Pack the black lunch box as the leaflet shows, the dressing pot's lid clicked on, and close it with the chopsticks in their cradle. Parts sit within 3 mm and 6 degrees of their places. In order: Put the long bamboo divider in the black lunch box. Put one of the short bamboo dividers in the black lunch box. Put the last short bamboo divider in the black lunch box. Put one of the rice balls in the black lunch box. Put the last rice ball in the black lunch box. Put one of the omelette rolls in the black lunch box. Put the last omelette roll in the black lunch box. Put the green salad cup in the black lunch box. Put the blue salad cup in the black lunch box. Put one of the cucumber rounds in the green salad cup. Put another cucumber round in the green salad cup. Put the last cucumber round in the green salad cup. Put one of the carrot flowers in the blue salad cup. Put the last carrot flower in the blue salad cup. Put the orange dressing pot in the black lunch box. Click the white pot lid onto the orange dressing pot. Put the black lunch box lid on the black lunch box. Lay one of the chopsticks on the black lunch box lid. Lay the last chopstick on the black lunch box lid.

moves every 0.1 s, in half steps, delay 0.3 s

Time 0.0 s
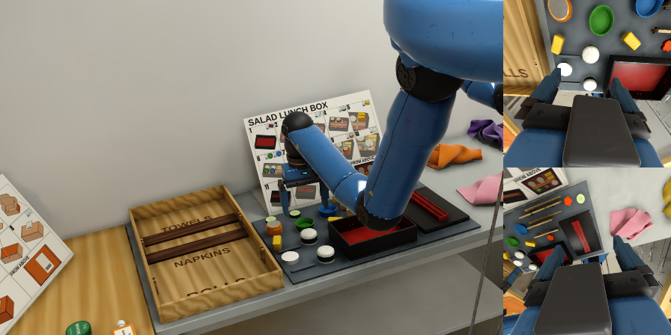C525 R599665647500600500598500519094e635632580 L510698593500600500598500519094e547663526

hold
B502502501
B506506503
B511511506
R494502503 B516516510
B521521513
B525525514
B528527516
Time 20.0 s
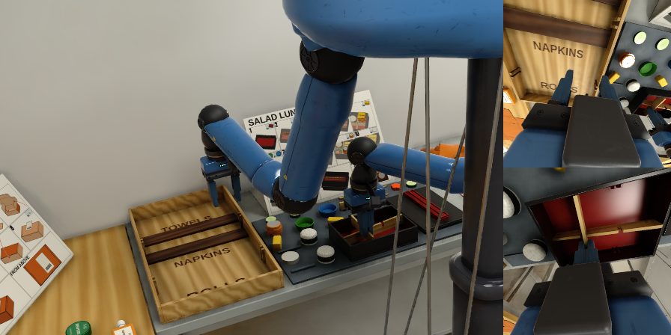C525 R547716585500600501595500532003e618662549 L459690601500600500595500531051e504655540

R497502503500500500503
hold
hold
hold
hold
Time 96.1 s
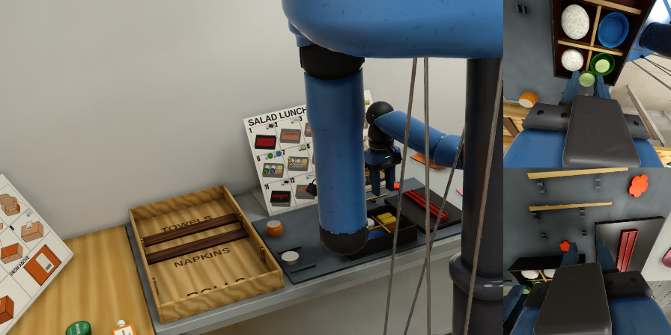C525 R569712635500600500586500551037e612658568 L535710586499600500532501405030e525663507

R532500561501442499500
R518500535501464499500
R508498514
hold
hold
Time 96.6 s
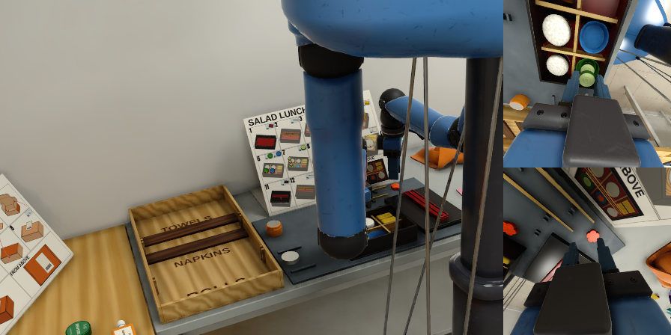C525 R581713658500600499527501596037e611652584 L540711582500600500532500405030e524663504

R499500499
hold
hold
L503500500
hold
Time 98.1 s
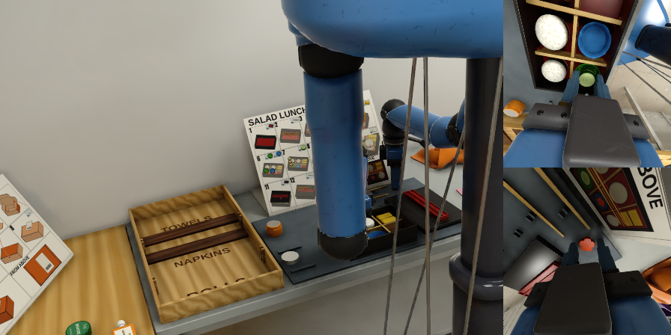C525 R582723660500600500519500598037e611651586 L540717582500600500532500405030e524663504

hold
R499500499500500500489 L500500500500500500504
hold
hold
hold
hold
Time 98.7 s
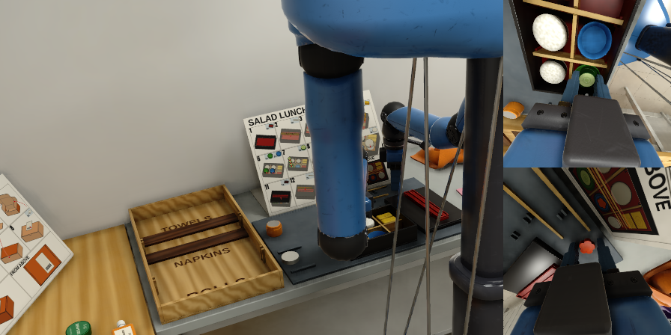C525 R582724660500600500519500598037e611651586 L540718582500600500532500405030e524663504

hold
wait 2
R500476497 L500484500
R497452489500504500500 L496472501
R488440462500516500500 L472470517500502500500
R476444431499528499500 L445476535500504500500
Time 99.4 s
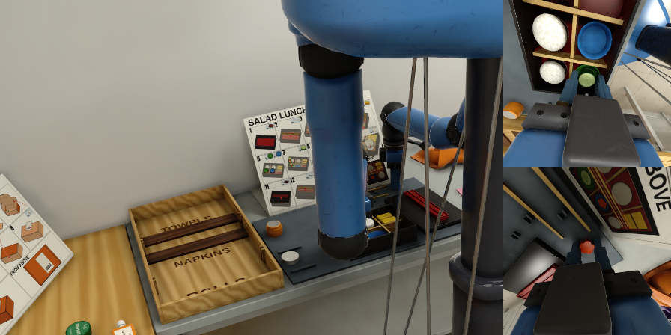C525 R582724660500600500519500598027e611651586 L540718582500600500532500405034e524663504

R467462409499538499500 L423486548500504500500
R461484398500542500500 L413494555500504500512
R460498394499544501500 L411498557500504500500
R461502392497544500500 L411500557501506501500
R461502392497544500500 L411500557500506503500
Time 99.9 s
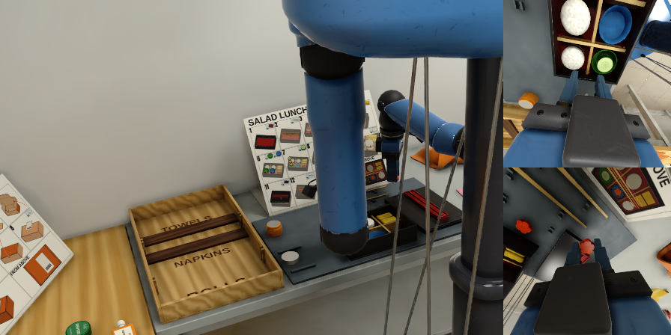C525 R577711646500600501538499593027e612656575 L529711589500600500530500405034e525663510

R461502392499546501500 L411500557500504503500
R463502391499546501500 L412498556501504501500
R463500391497544500500 L419498552500504500500
R461500395497544500500 L438500539500504500500
R464502401500542500500 L457500528
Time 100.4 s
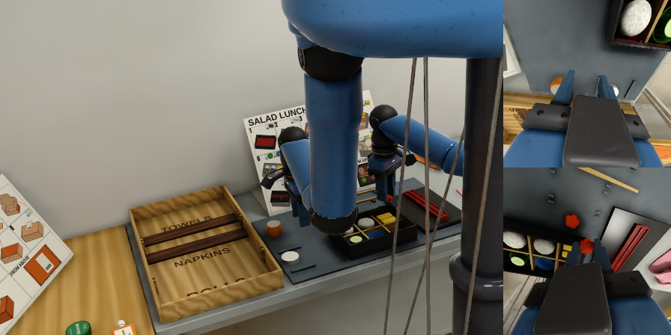C525 R566710617500600501572500569027e617662556 L505711605500600500526500403046e522661527

R472502421500532500500 L480500514
R482500445499522501500 L496498504
R490500470499512501500
hold
hold
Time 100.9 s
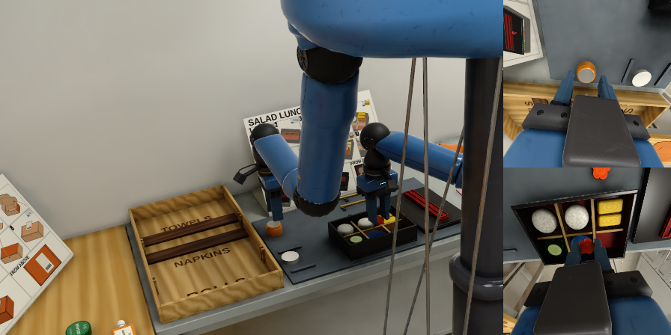C525 R556710591501600501593499538027e623663547 L490711614501600500523499403046e515658539

hold
R500500500
R500502500
R500516500
R500530500
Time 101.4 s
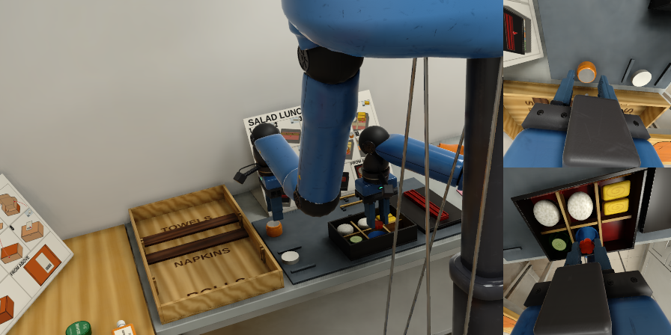C525 R555710587500600500595500533027e623663547 L490711614501600500523500403046e515658539

R500534500
R500530500
R500520500
R500510500500500500505
R501504499
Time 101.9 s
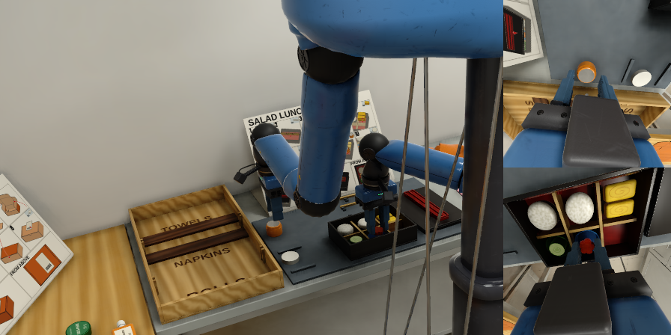C525 R555716587500600500595500533027e623663546 L490711614500600500523500403046e515658539

hold
R500500500
hold
hold
hold
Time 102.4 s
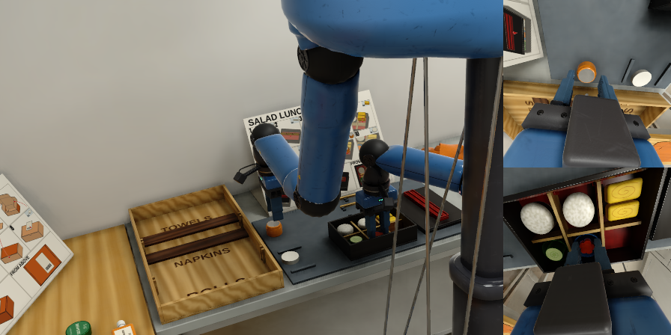C525 R555719587500600500595500533030e624663546 L490711614501600500523500403046e515658539

hold
R500480500
R500464506500500500505
R501472535500496500500
R504486566500494500500
R504492586500492500500
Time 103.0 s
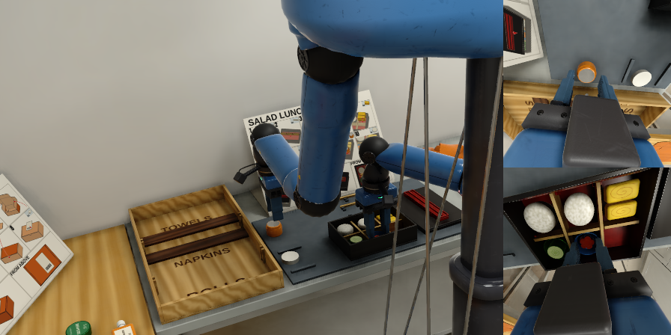C525 R555716587500600500595500533032e624663546 L490711614501600500523500403046e515658539

R502492596500490500500
R502492596500490500500
R502492588500492500500
R504494566501494499500
R504496544501496499500
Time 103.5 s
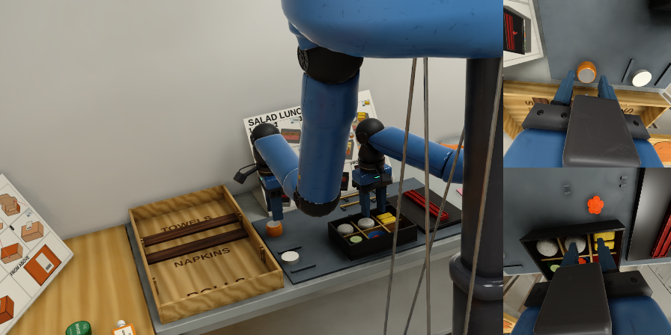C525 R556712608500600500592500539037e616662554 L490711614501600500523500403046e515658539

R501496521
R500498506
hold
hold
R500522500500502500500
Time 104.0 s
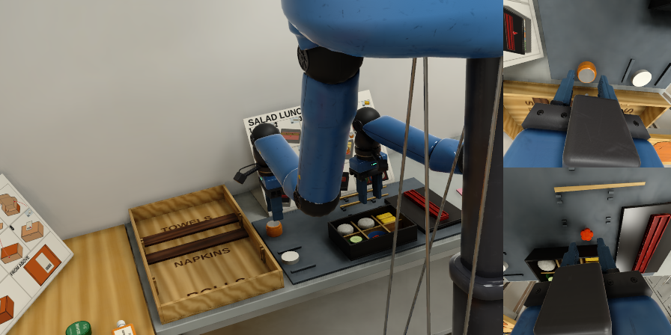C525 R556711622500600500590500543037e610659563 L490711614501600500523500403046e515658539

R499546499500504500500
R499552499
R501546499501502501500
R501530499501502501500
R501516499
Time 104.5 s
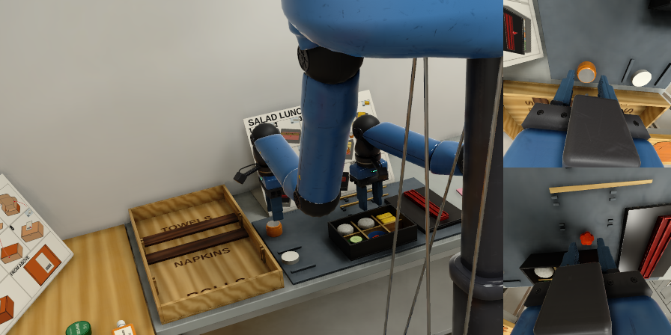C525 R556718621500600500591500542037e610659563 L490711614501600500523500403046e515658539

R500506500
hold
hold
R500498500500500500489
hold
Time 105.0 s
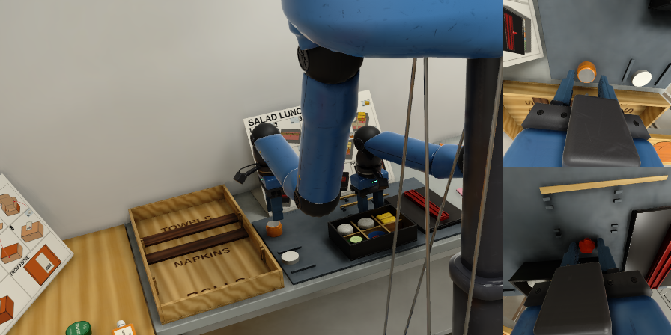C525 R556724621500600500591500541037e610659563 L490711614501600500523500403046e515658539

hold
hold
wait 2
R499476499
R500448494
R500426477500502500500
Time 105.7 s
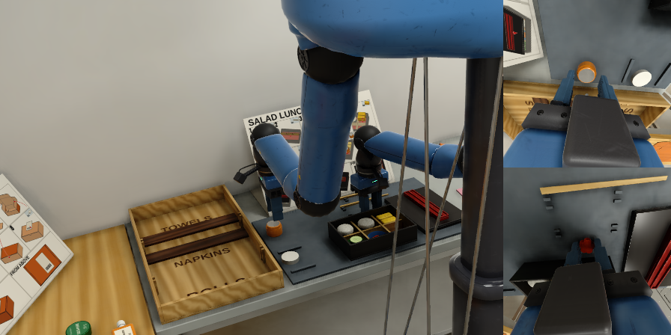C525 R556724621500600500591500541027e610659563 L490711614501600500523500403046e515658539

R499420453500504500500
R496448422500506500500
R496484397499506499500
R498500387499508499500
R498504393499508499500
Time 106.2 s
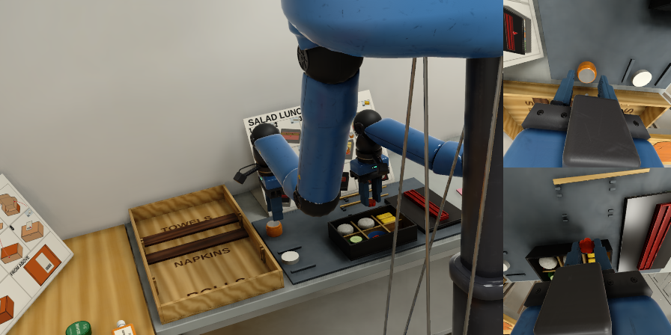C525 R556709616499600501592500539027e612660560 L490711615501600500523500403046e515658539

R498512421
R499520453499504501500
R499516479
R500506492
hold
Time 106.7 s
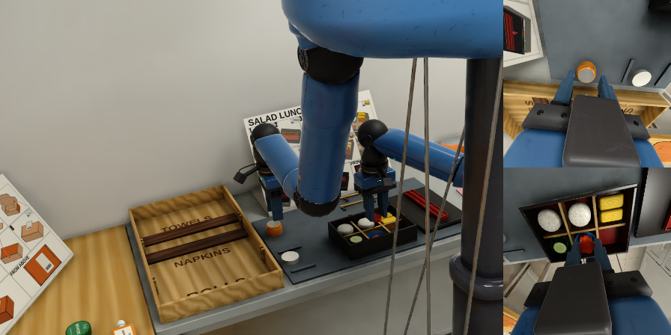C525 R555708590500600501594499534027e622663548 L490711614501600500523500403046e515658539

hold
R500516500 L499512499
R500532500 L499524499
R501534499 L500528497
R500530500 L500524500
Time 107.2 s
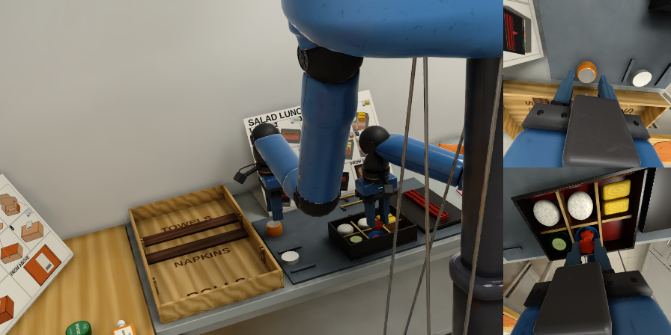C525 R555710587500600500595500532027e623663546 L490711614501600500523500403046e515658539

R500520500 L500518500
R500510500 L500510500
L501506499
R500502500
hold
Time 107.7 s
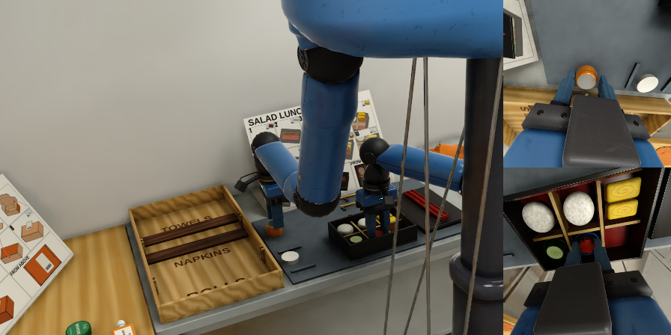C525 R555718587500600500595500533027e624663546 L490718614501600500523500403046e515658539

R500500500500500500505 L500498500501502501488
hold
L500500500500500500500
hold
hold
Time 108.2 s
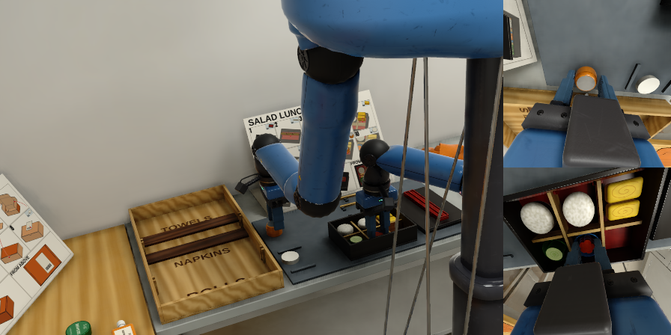C525 R555719587500600500595500533027e624663546 L490719614500600500523500403046e516658538

hold
hold
hold
hold
hold
hold
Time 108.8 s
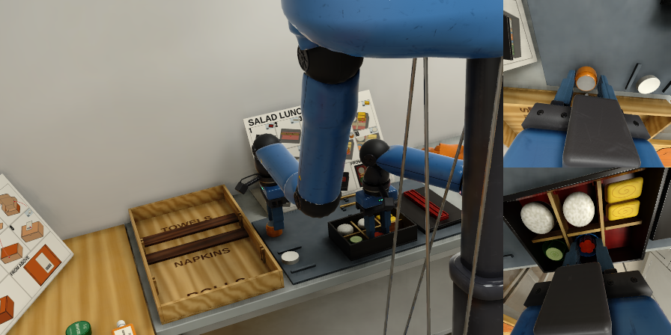C525 R555719587500600500595500533032e624663546 L490719614500600500523500403038e516658539

hold
R501480499 L503474500500496500500
R506462503500500500512 L513448496500488500500
R531468528 L544438488500462500500
R562480557 L578444479500432500500
R577484570 L595466474499416499500
R582484574 L602486472499410499500
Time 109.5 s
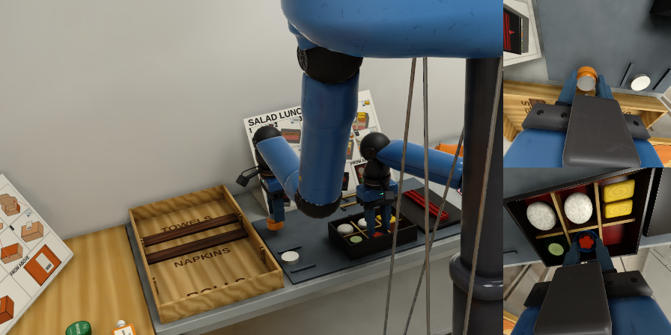C525 R556714588500600500594500533032e624663546 L492711614500600500531500405037e516658538

R580484573 L602498472499408499500
R577484573 L599500472499410499500
R574484573 L596502472499412499500
R574484570 L596502472499412499500
R570486566 L598500474499412499500
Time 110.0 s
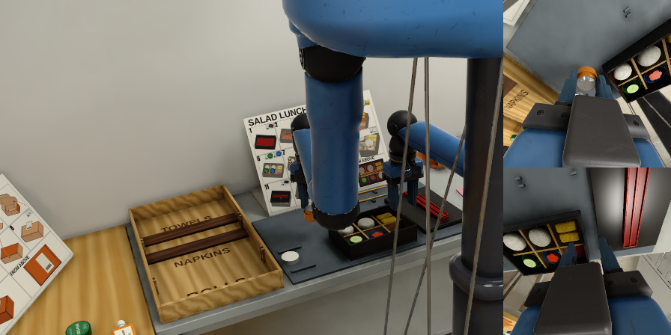C525 R577709607499600499595501533044e627663545 L518705606500600500590500457037e524661529

R556490551 L599500475500410500500
R542492537 L599500475500410500500
R522496520 L599502472500412497500
L598502471500412497500
L582500475499424499500
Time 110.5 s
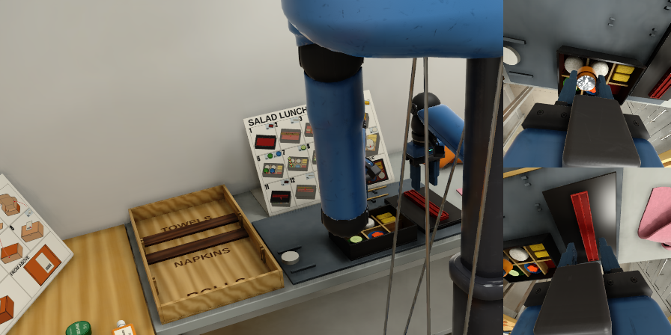C525 R595706624499600499595501533044e625663551 L545705599499600500592501540037e528662523

R500498500 L562500483500442500500
L538500490501466499500
L516500496500488497500
hold
L499500501
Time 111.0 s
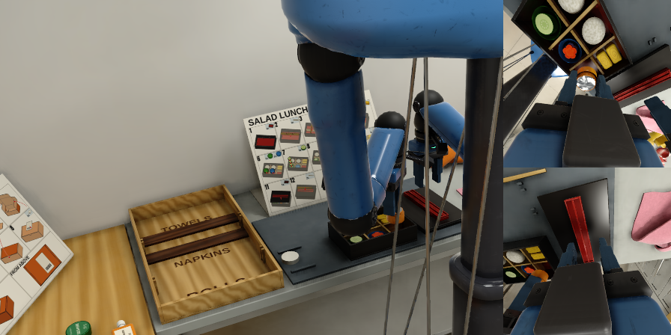C525 R597705625500600500595500533044e625663552 L567705593499600500546500589037e532662523

L499500501500500500500
hold
R500500500 L501506499
L501526499
L499546499
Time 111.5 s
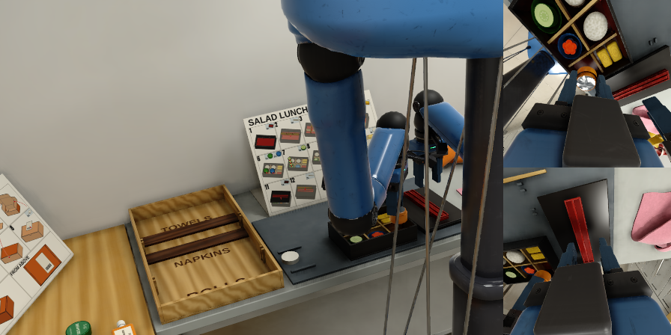C525 R597705625500600500595500533044e625663552 L568705593500600500544500590037e532662523

L499550499
L500542500
L500526500
L500512500500500500505
hold
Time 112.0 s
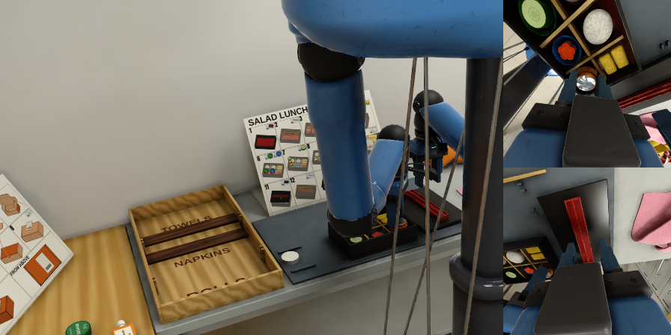C525 R597705626500600500595500533044e625663552 L568715593500600500544500590037e532662522

hold
hold
hold
hold
hold
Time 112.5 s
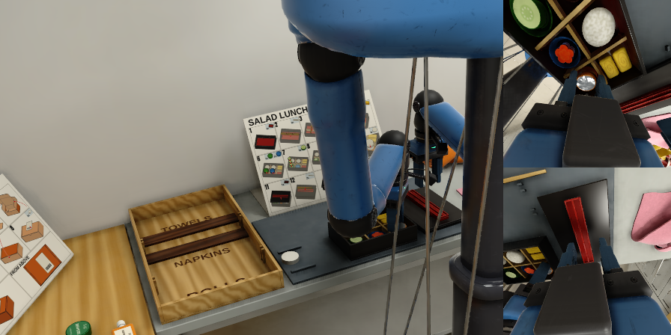C525 R597705626500600500595500533044e625663552 L568717593500600500544500590042e531662522

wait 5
L499486499
L493476499500502500500
L456478493500516500500
L417486487500530500500
L391494481500538500500
L381498479500542500512
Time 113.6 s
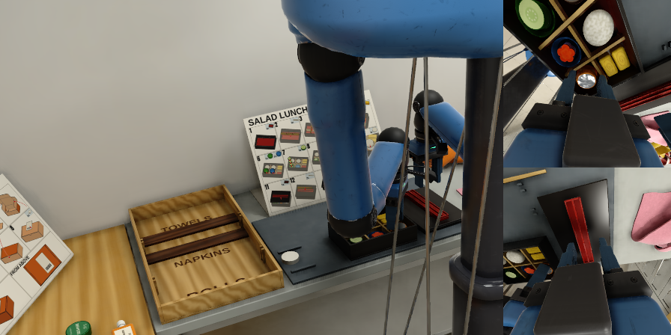C525 R597706626500600500595500533044e625663552 L567714593500600500544500590042e531662522

L377500481500544500500
L377500481501544501500
L379500479500544503500
L380500481500544503500
L378502482500544503500
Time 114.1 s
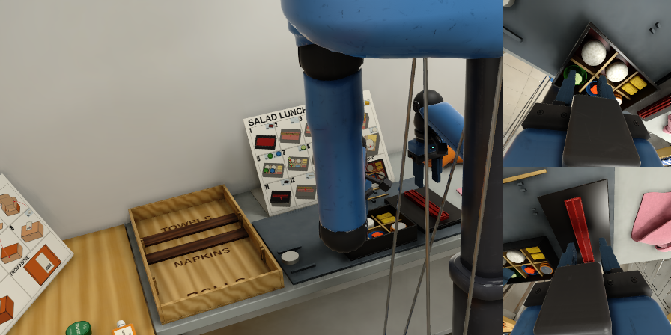C525 R597705625500600500595500533044e625663552 L538713588501600500573499568042e525663510

L384502482500542503500
L407500485500532503500
L435500491500522503500
L465500496500512503500
hold
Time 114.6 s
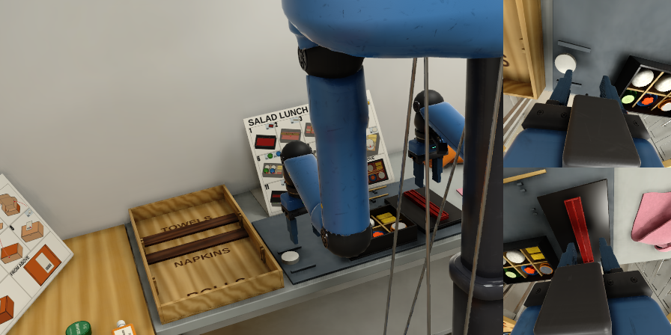C525 R597705626500600500595500533044e625663552 L505713583501600500594499533054e526663507

hold
hold
L500520500
L499540501
L500546500
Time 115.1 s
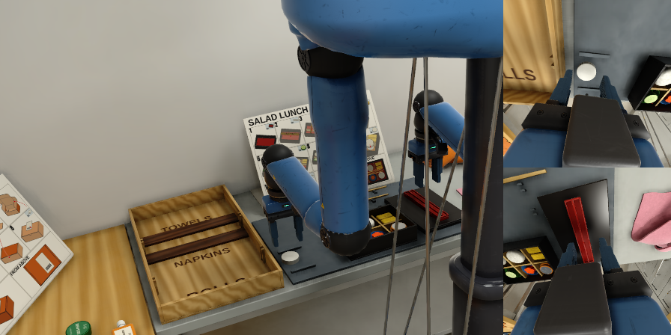C525 R597706626500600500595500533044e625663552 L496713582500600500597500523054e526663508

L500540500
L500526500
L500514500
hold
hold
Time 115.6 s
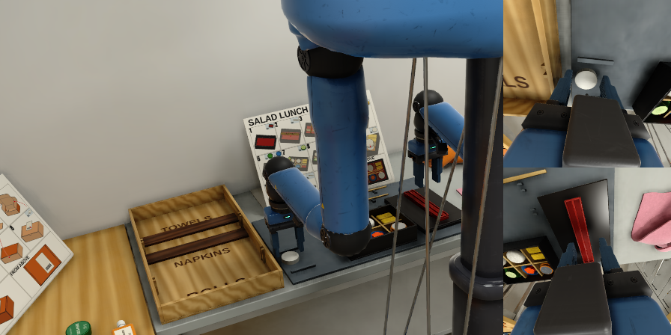C525 R597705626500600500595500533044e625663552 L496722582500600500597500523054e526663508

L500500500500500500460
L500500500500500500460
L500500500500500500460
L500500500500500500460
L500500500500500500490
L500500500500500500490
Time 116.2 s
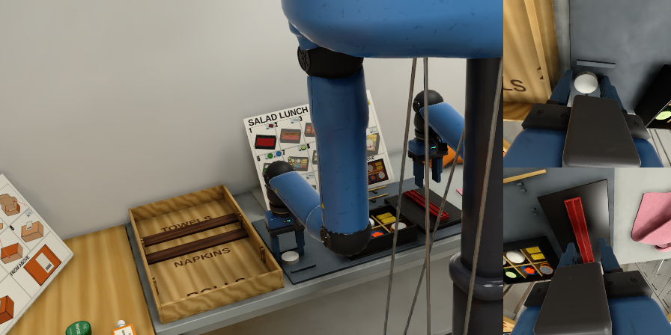C525 R597705626500600500595500533044e625663552 L496724582500600500597500523049e526663508

L500500500500500500490
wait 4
L506472500
L516446502500496500500
L547438507499482499500
L582444512499470499500
L606464516500464500500
